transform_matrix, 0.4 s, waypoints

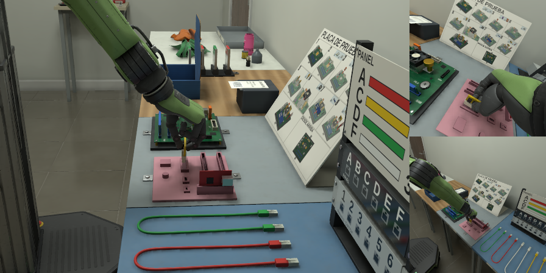R 355 -525 865, -2 18 -98, 99 -16 -5, 4, tips 15 37 124, 23 57 125, 7 56 125, -10 42 56. Base. Camera 155 -1428 1273, 24 89 -39, 97 -26 2
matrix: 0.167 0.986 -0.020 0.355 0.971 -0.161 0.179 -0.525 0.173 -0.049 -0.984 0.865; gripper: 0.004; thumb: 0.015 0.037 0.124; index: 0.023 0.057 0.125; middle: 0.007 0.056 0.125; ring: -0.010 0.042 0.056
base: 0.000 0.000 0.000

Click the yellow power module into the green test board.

matrix: 0.127 0.992 0.007 0.451 0.976 -0.126 0.178 -0.420 0.177 -0.016 -0.984 0.938; gripper: 0.000; thumb: 0.017 0.053 0.118; index: 0.022 0.050 0.122; middle: 0.005 0.048 0.121; ring: -0.010 0.043 0.056
